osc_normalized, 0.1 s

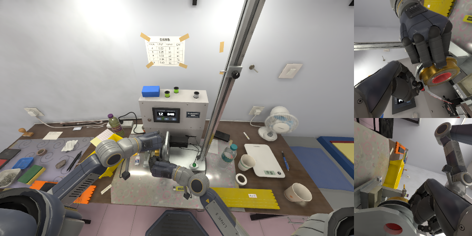R 361 120 954, 83 42 -36, -39 91 14, 0, tips 21 44 80, 18 45 123, 6 43 75, -10 40 66, -22 39 59. L 436 121 1008, 76 0 -65, -5 100 -5, 11, tips 15 -29 124, 15 -65 125, 6 -44 74, -10 -40 66, -21 -39 59. Base. Head 3 46. Camera 107 6 1504, 70 3 -71, 5 -100 0

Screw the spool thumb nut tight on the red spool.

[0.000, 0.000, 0.000, 0.000, 0.000, 0.000, 1.00, 0.000, 0.000, 0.000, 0.000, 0.000, 0.000, 0.000, 0.000, 0.000, 0.000, 0.000, 0.000, 0.000, 0.000, 0.000, -0.004, 0.000, 0.003, 0.000, 0.000, 0.000, 0.78, 0.000, 0.000, 0.000, 0.000, 0.000, 0.000, 0.000, 0.000, 0.000, 0.000, 0.000, 0.000, 0.000, 0.000, 0.000, 0.000, 0.000, 0.000, 0.000, 0.000]
